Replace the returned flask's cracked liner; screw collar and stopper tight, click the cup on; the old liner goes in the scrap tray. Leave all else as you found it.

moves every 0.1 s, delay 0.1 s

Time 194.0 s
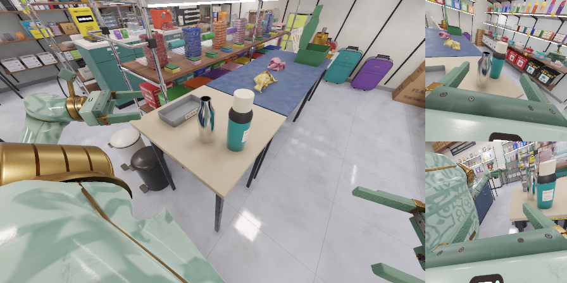C546 R561560268409507542542505591110e606582178 L447555346596507529529500404110e393586267

hold
B501498504
B502495513
B505489527
B507484540
B510479552
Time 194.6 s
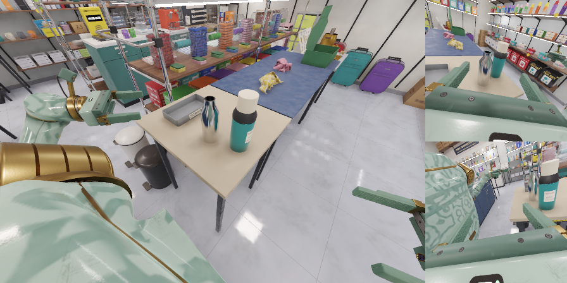C546 R561560268409507542542505590110e606583178 L447555346596507529529500404110e394587267

B512475562
B514472570
B515470576
B516468579
R500500500 L500500500 B516468579
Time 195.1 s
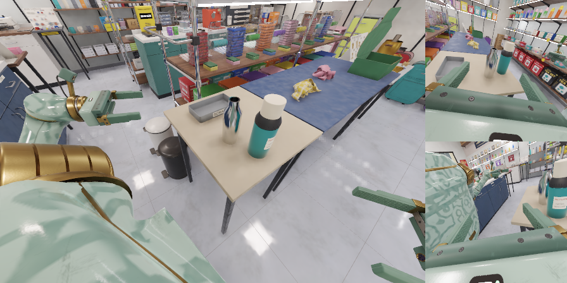C546 R561560268409507542542505591110e606583178 L447555346596507529529500404110e393586267

B515470576
B514472572
B513474565
B511477556
B508482544
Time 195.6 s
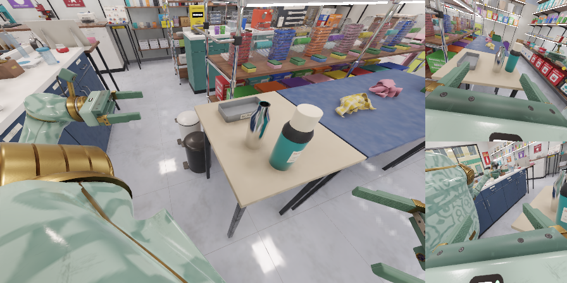C546 R561560268409507542542505591110e606583178 L447555346596507529529500404110e393587267

B506487531
B504493518
hold
hold
hold
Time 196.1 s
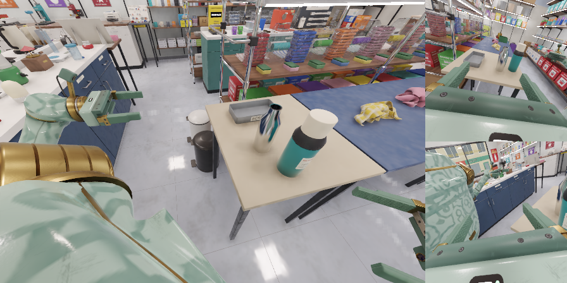C546 R561560268409507542542505591110e606583178 L447555346596507529529500404110e393587267

hold
hold
hold
hold
R504506508499503499500 L509499500500500501500
R509513519499506497500 L521499500499500503500
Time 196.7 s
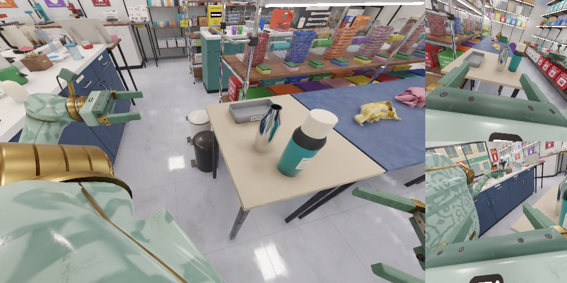C546 R561561268410507542543505590110e606583178 L447555346595507529529500404110e393587267

R515521531498511496500 L534499500499501504500
R520528540497514494500 L544499500499501505497
R522532545496516494500 L550499500499501506500
R524533547496517493500 L553498500498501507497
R524533548496517493500 L553498500498501507500
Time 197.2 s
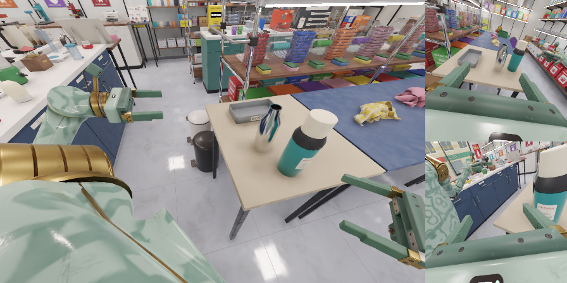C546 R570573287422516560561505579110e605585186 L468555346595516527527501404106e392584278

R524532547496517493500 L553498500499501507500
R524532546496517493500 L554498500499501507500
R523530543497516493500 L554498500498501507497
R519524534497513494500 L553498500498501506500
R513517523498509496500 L553498499498501506500
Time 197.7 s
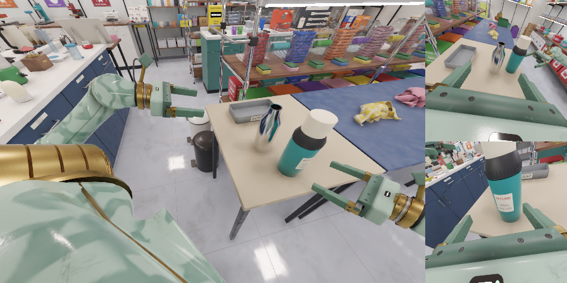C546 R582590312445529578582501557110e603587199 L499554347592530524525500403103e391570304

R507508511499505498500 L554498498499501507500
R502502503 L553498498499501507500
L551498496499501507500
L548499492498501507497e542395537
L548499486498501507500e555410528
